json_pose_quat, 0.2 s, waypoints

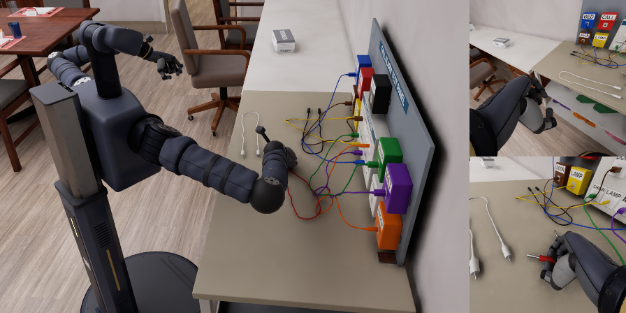R 527 -239 0, 6 50 -86, 99 -12 0, 3, tips 17 34 106, 18 60 107, 6 43 74, -10 40 66, -22 39 59. L 437 250 224, 4 -50 -87, -100 -7 0, 13, tips 17 -27 107, 17 -67 107, 6 -43 74, -10 -40 66, -21 -39 59. Base. Camera -424 -1126 941, 53 63 -57, 75 -66 -4
{"right": {"position": [0.527, -0.239, 0.000], "rotation": [0.173, -0.721, -0.642, -0.194], "gripper": 0.003, "thumb": [0.017, 0.034, 0.106], "index": [0.018, 0.060, 0.107], "middle": [0.006, 0.043, 0.074], "ring": [-0.010, 0.040, 0.066], "little": [-0.022, 0.039, 0.059]}, "left": {"position": [0.437, 0.250, 0.224], "rotation": [0.176, 0.708, -0.657, 0.190], "gripper": 0.013, "thumb": [0.017, -0.027, 0.107], "index": [0.017, -0.067, 0.107], "middle": [0.006, -0.043, 0.074], "ring": [-0.010, -0.040, 0.066], "little": [-0.021, -0.039, 0.059]}, "base": [0.000, 0.000, 0.000]}

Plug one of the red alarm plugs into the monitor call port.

{"right": {"position": [0.521, -0.238, -0.003], "rotation": [0.174, -0.721, -0.642, -0.194], "gripper": 0.004, "thumb": [0.018, 0.034, 0.107], "index": [0.018, 0.061, 0.108], "middle": [0.006, 0.043, 0.075], "little": [-0.021, 0.039, 0.060]}, "left": {"position": [0.437, 0.250, 0.225], "little": [-0.021, -0.038, 0.059]}}
